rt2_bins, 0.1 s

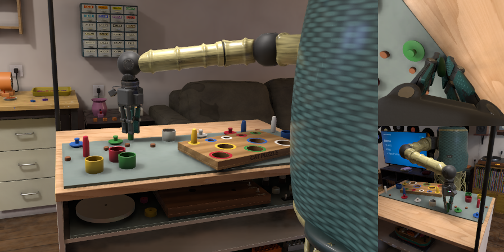R 890 43 53, 0 0 -100, 28 -96 0, 16. Camera -240 675 380, 76 -61 -24, -62 -79 2

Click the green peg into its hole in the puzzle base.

0 127 127 136 128 128 128 238
